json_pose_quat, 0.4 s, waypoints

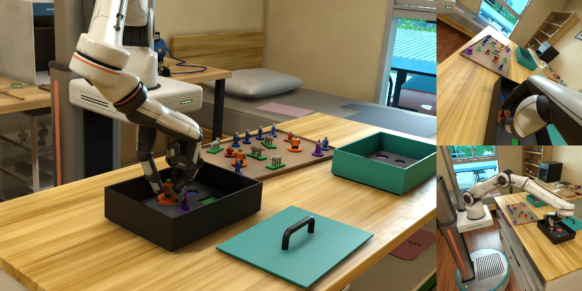R 588 -347 906, 1 4 -100, 32 95 4, 14, tips 22 47 176, 34 83 178, 9 82 177, -14 60 83, -31 58 75. Base. Camera 1317 -1050 1314, -62 72 -31, 74 67 6
{"arm": {"position": [0.588, -0.347, 0.906], "rotation": [0.003, 0.163, 0.986, 0.020], "gripper": 0.014, "thumb": [0.022, 0.047, 0.176], "index": [0.034, 0.083, 0.178], "middle": [0.009, 0.082, 0.177], "ring": [-0.014, 0.060, 0.083], "little": [-0.031, 0.058, 0.075]}, "base": [0.000, 0.000, 0.000]}

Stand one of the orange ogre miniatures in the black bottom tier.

{"arm": {"position": [0.589, -0.348, 0.898], "rotation": [0.004, 0.164, 0.986, 0.019], "gripper": 0.000, "thumb": [0.024, 0.052, 0.175], "index": [0.033, 0.079, 0.178], "middle": [0.009, 0.080, 0.176], "ring": [-0.015, 0.060, 0.083], "little": [-0.030, 0.058, 0.075]}, "base": [0.000, 0.000, -0.001]}
